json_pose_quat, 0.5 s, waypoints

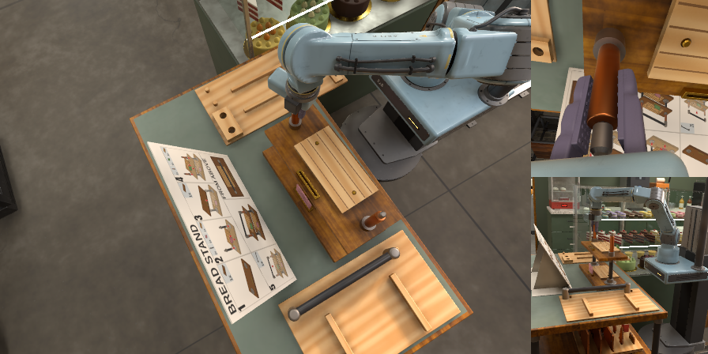R 579 40 243, 0 0 -100, -39 92 0, 20. Base. Camera 798 332 853, -11 -30 -95, -87 48 -5
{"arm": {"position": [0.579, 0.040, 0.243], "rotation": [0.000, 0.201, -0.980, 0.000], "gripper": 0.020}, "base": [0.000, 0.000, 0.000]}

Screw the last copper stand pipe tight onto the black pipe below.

{"arm": {"position": [0.579, 0.040, 0.245], "rotation": [0.000, 0.179, -0.984, -0.001], "gripper": 0.035}}
